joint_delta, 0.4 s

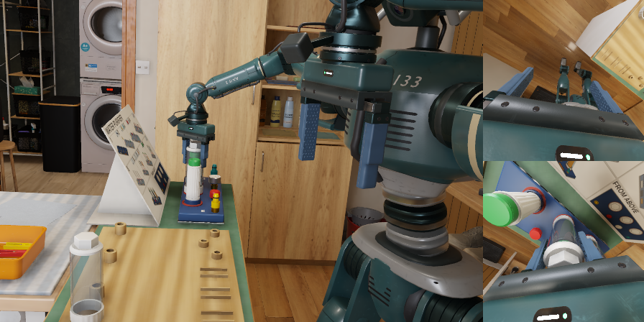R joints 56 111 -84 87 -76 65 123, 212 -666 134, 0 0 -100, 52 -86 0, 56. L joints 140 50 -116 116 123 -90 59, 362 207 374, 0 0 -100, 0 -100 0, 110. Torso joints 479. Base. Camera 713 658 515, -43 -87 -25, -90 43 7

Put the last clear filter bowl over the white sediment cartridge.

R499503498505497494508511 B500500500
